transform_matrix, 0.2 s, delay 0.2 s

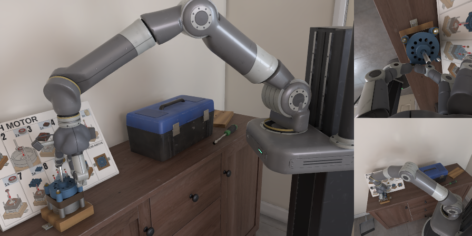R 711 109 115, 0 0 -100, 45 -89 0, 3, tips 0 -14 159, 30 123 158, 0 12 161, -30 124 157. Base. Camera 474 915 555, -7 -95 -31, -100 8 -3
matrix: 0.893 0.449 0.001 0.711 0.449 -0.893 -0.004 0.109 -0.001 0.004 -1.000 0.115; gripper: 0.003; thumb: 0.000 -0.014 0.159; index: 0.030 0.123 0.158; middle: 0.000 0.012 0.161; ring: -0.030 0.124 0.157
base: 0.000 0.000 0.000

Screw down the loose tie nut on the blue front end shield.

matrix: 0.938 -0.347 -0.002 0.711 -0.347 -0.938 -0.004 0.109 -0.001 0.005 -1.000 0.114; gripper: 0.000; thumb: 0.000 -0.011 0.157; index: 0.030 0.118 0.163; middle: 0.000 0.006 0.157; ring: -0.030 0.120 0.161
